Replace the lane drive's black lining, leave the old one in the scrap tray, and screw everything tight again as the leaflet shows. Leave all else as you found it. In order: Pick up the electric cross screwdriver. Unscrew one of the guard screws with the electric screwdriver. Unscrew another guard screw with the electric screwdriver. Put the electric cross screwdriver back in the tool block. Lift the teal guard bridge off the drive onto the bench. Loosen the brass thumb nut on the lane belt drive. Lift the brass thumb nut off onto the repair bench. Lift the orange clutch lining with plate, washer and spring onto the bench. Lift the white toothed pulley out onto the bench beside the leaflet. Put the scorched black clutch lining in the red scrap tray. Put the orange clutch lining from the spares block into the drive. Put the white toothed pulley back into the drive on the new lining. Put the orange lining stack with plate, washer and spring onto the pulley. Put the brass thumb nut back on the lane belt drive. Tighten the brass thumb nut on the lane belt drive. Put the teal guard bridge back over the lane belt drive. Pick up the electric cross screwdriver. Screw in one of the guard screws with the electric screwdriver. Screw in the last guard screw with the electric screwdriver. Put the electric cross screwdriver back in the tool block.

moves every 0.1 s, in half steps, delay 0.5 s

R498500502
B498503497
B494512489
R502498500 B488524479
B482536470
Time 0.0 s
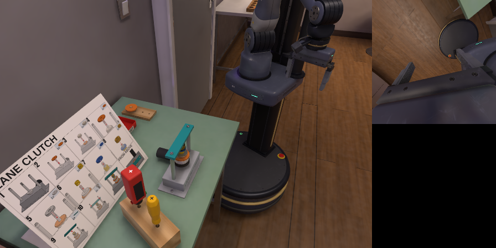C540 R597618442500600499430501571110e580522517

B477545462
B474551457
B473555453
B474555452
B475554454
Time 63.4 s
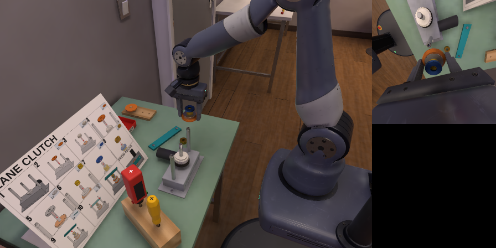C540 R498639428500600499408501538056e554528390

R510552526
R509552520
R508552515
R506554511
R505554509
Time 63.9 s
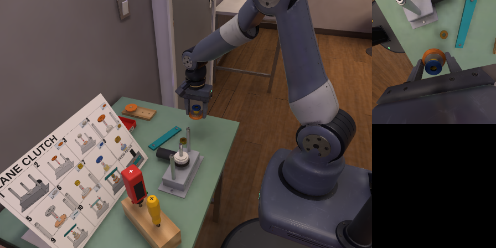C540 R503651445500600500408501538056e548535403

R503552507
R503552505
R502550502
R502546500
R502538500
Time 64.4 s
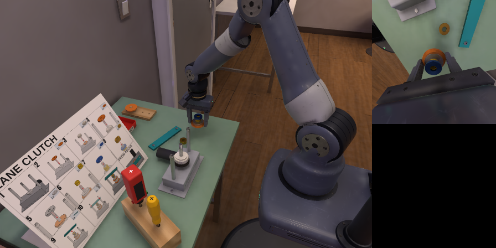C540 R505668451501600500408501538056e543542412

R502522500
R500510500
hold
hold
R502500498500500500514
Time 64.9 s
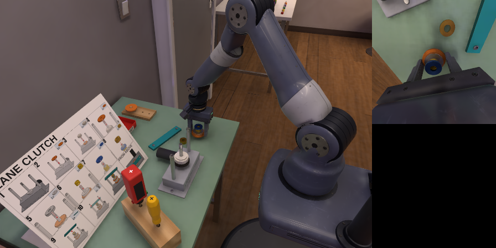C540 R506680452501600500408500538056e537550419

R502500498500500500512
hold
hold
R500496498
R500482498
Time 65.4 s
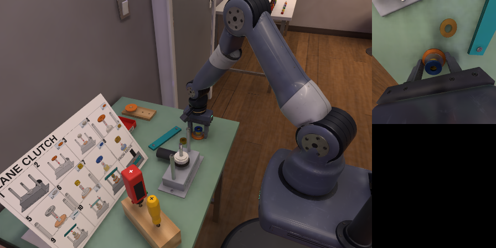C540 R506684452500600500408500538056e536553421

R499464494498500500493
R495444479
R488430460500500500500
R481430439
R477440426
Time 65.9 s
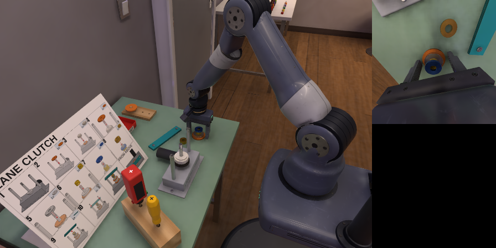C540 R506683452500600500408500538068e536552420

R476448418
R474452417
R474452417
R474454417
R473456413
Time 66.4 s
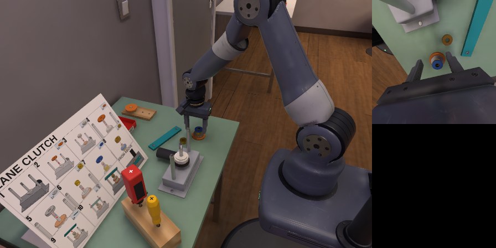C540 R502667442500600500408500538061e540542410

R475462413
R477482424
R481508440
R488540462
R495560481
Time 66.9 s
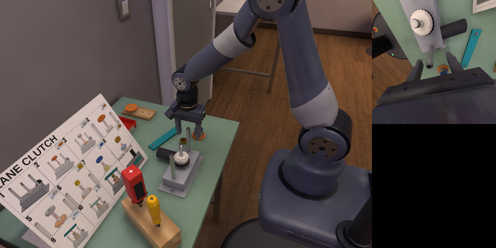C540 R495654419500600500408500538061e544533394

R499560494
R500544498
R502526498
R502510500
hold
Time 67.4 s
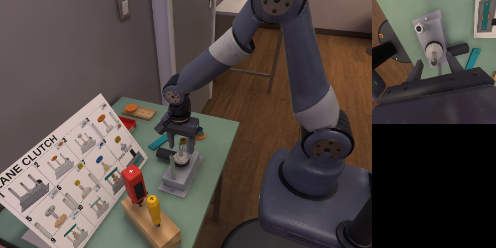C540 R489657402500600500408500538061e542532385

hold
R502498500500500500460
R502498500500500500460
R502500500500500500460
R502500500500500500460
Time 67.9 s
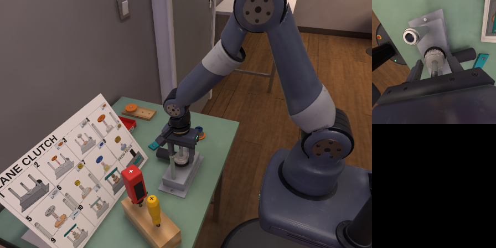C540 R489665402500600500408500538061e535537387

R504500501500500500490
R504500501500500500490
R504500501500500500490
hold
hold
hold
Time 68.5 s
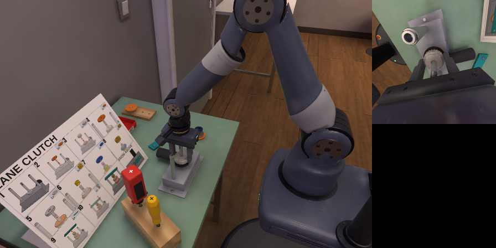C540 R489665402500600500408500538049e535537387

hold
R504484501
R504466501
R504440499
R502422498
R502412500500494500500
R498414500500486500500
R486436498500480498500
R472462496500474498500
R456498495498466500500
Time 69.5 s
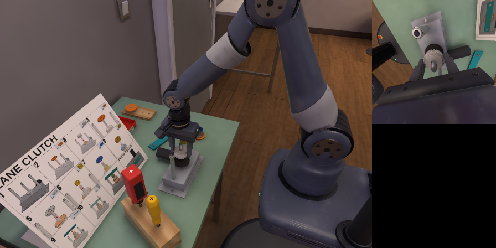C540 R489656402500600500408500538049e539534386

R444526494498460502500
R431544490500452502500
R425552489500448500500
R429560489500446500500
R440568493500446502500
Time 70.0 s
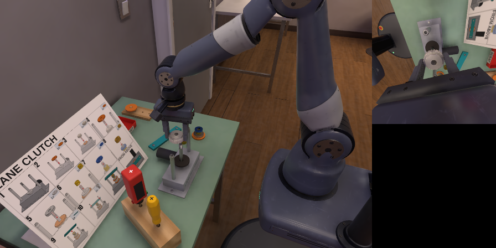C540 R486640401500600500403500525049e549529382

R458580494499446504500
R476590496500444502500
R490594499500444502500
R496586499500450502500
R500566500500464502500
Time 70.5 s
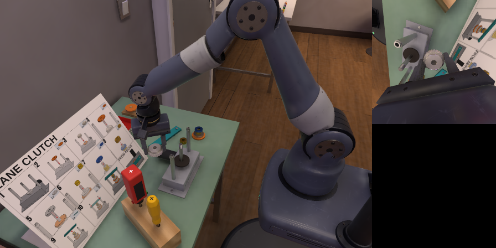C540 R466654399501600500403501475049e530539384

R502544500500478502500
R502522502
R504510501
R502502500500500500500
hold
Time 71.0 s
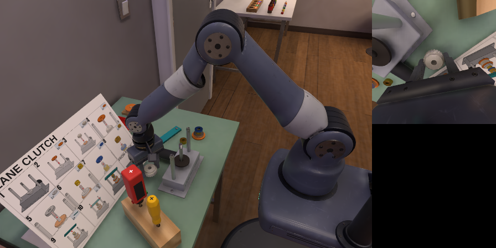C540 R461677398500600500427501432049e515554386

hold
R502502500498500500514
R502502500498500500512
hold
hold
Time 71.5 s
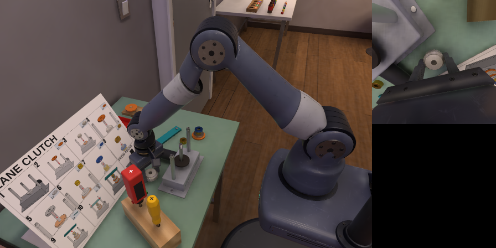C540 R461682398500600501431500427049e512557386

R502488500500504500500
R502470500500508500500
R504448501500514500507
R506428501500526500500
R510416501500536500500
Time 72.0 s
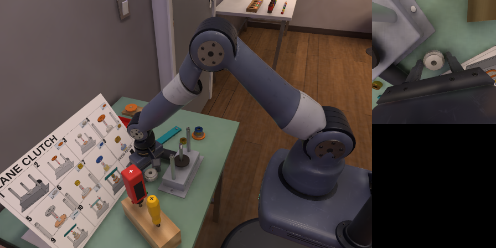C540 R461683398500600500431500427061e512558387

R514414502500538500500
R518416503500538500500
R524416504500538500500
R536422505500538498500
R545430507500538498500
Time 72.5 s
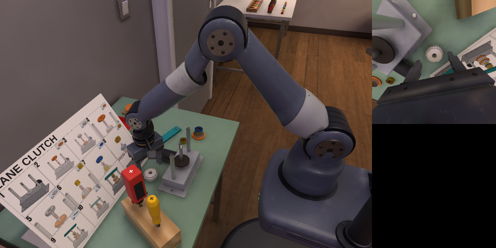C540 R461673398500600500423500436068e517552386

R555438508500538500500
R569452510500536500500
R573482511500536500500
R565516510500536498500
R551546508500536498500
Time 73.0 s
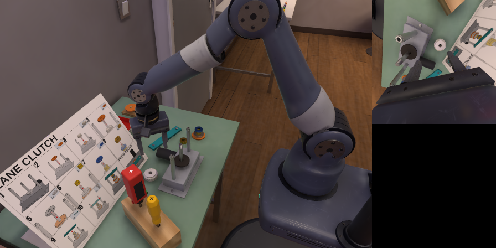C540 R468649399500600500404500470068e531539384

R536568505502536498500
R524578504502536500500
R514580502500536500500
R508572501500532500500
R504558501500520500500
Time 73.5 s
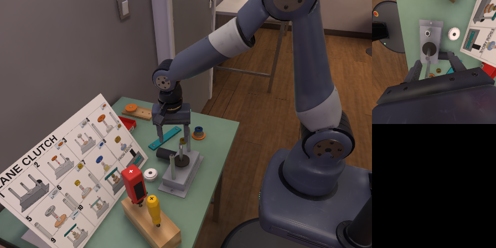C540 R485644401500600500400500505068e546530383

R502538500500510500500
R502518500
R500506500
hold
hold
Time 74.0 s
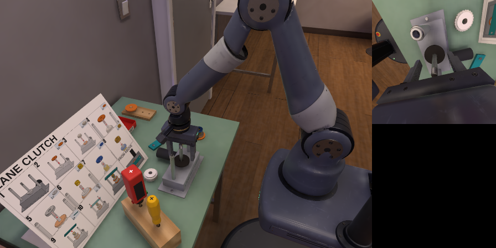C540 R489664402500600500407500536068e536536386

R502498500500500500460
R502498500500500500460
R502498500500500500460
R504500499500500500460
R504500499500500500490
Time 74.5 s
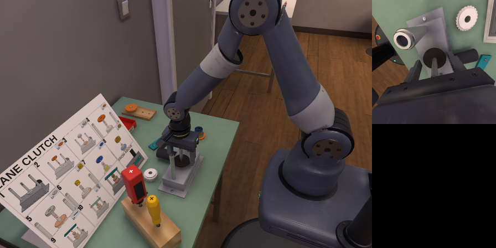C540 R489668402500600500408500538068e533539388

R504500499500500500490
R504500499500500500490
hold
hold
hold
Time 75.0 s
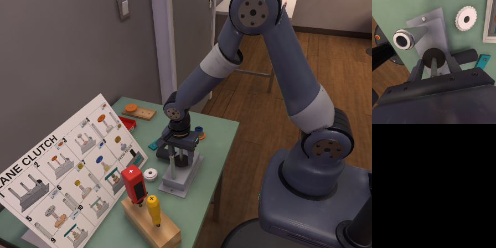C540 R489668402500600500408500538056e533539388

hold
R504484499
R504466499
R504440499
R504418501
R504402501
R502400502498504500500
R498406514498508500500
R492422529500512500500
R484450550500512500500
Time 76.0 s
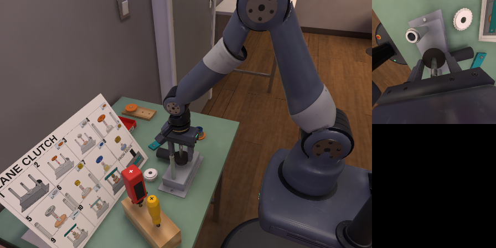C540 R489661402500600500408500538056e537535386

R479474570500512500500
R473488587500514500500
R469492597502516500500
R471494601502516500500
R471496599500514500500
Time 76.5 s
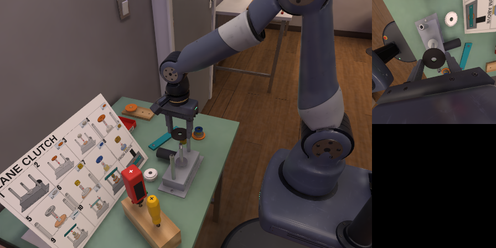C540 R489638404500600500409500542056e552527382

R471494597500514500500
R475494585502514500500
R482496566502510500500
R487498545502506500500
R493498521
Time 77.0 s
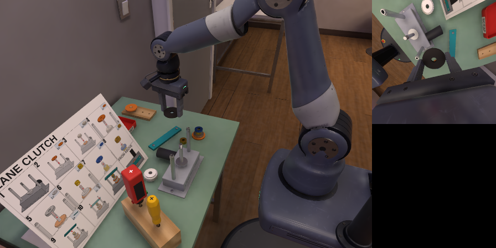C540 R481632428500600500416500555056e545532392

hold
hold
hold
hold
B501500500
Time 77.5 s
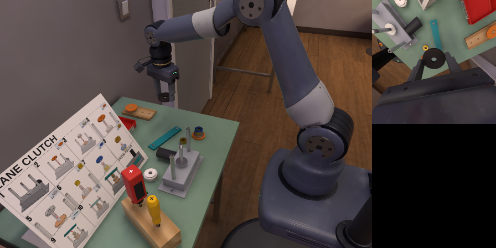C540 R475632448501600500422501563056e538540403

B508502500
B521505500
B536508501
B547510501
B555511501
B556511501
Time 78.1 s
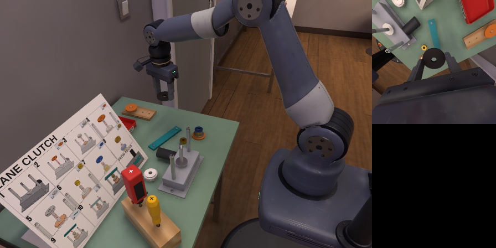C540 R474631449500600500423500563056e538540404

R502498500 B552511502
B545510501
B535507501
B522504500
hold
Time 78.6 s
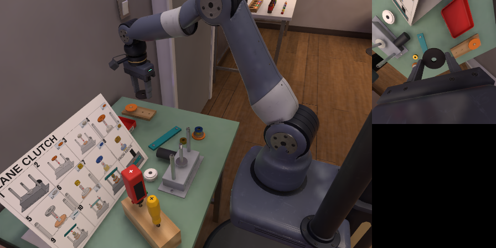C540 R454631453500600500422500563056e518540408

R506498499500502502500
hold
hold
hold
hold
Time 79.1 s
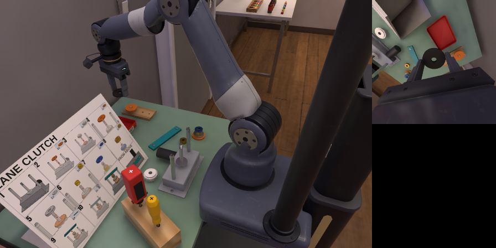C540 R432632457501600500422500563056e496540412

hold
R495490503500510500500
R487482506500524500500
R476470513500540500500
R467460517500554500500
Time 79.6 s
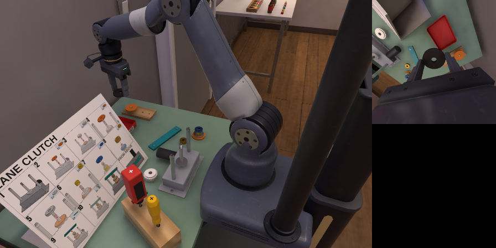C540 R432632457500600500423500564056e496540412

R463454519500560500500
R463454519500560500500
R472464514500546500500
R480474509500534500500
R491486503500518500500
hold
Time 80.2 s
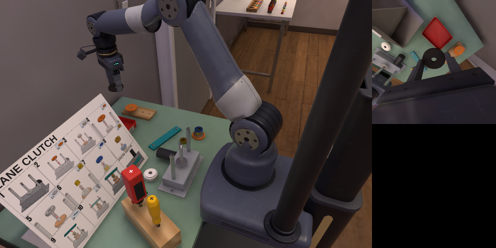C540 R427626460500600500443500582056e493543413

hold
hold
hold
hold
hold
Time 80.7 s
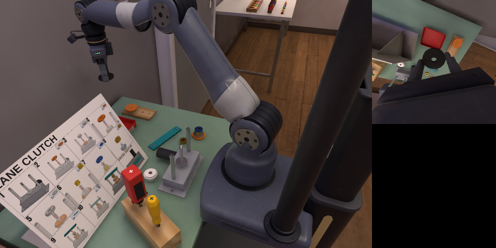C540 R420617463500600500478500598056e489547416

R502514500500502502500
R502534500500506502500
R500560498499510504500
R498582498501512506500
R500596498501514508500
R500600498499516508500
R501604496499518508500
R498606498501518508500
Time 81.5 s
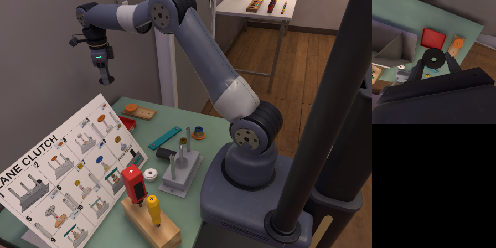C540 R420621463499600499480501598056e489547416

R500604498501516508500
R500602498501516508500
R500598498501514508500
R500592498501512506500
R500568500
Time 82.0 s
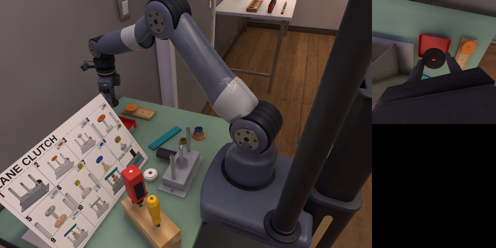C540 R419647463493600499494500600056e486552419

R502546498
R502524500
R502510500500502500500
hold
R500502498
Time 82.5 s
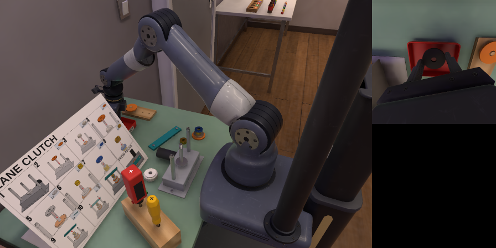C540 R418675463487599501508500600056e479562424

hold
R502502498
R502502500
hold
hold
